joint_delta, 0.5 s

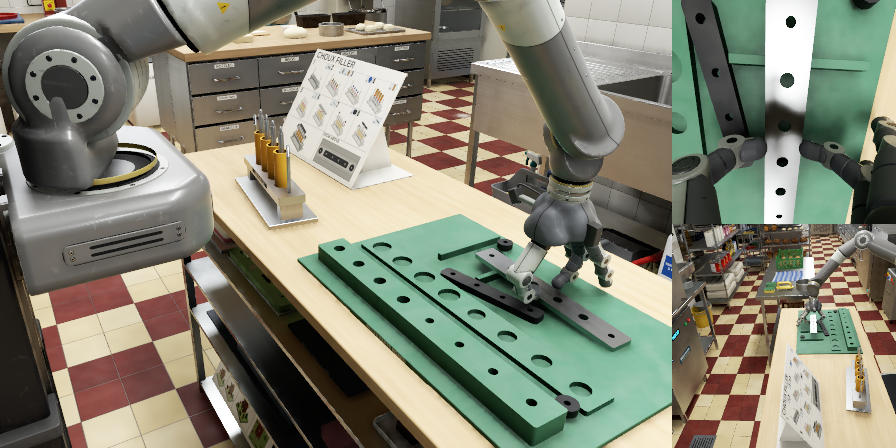R joints 23 60 13 82 -24 46 -18, 682 -136 868, 3 6 -100, 100 -1 3, 35, tips 0 -31 158, 30 110 168, 0 27 161, -30 110 169. Torso joints 869. Base. Camera -19 -650 1375, 46 78 -44, 86 -51 0

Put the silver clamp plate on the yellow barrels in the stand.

R501493501503500504498485t500511496i500494503m500483492r500494504 B500500500
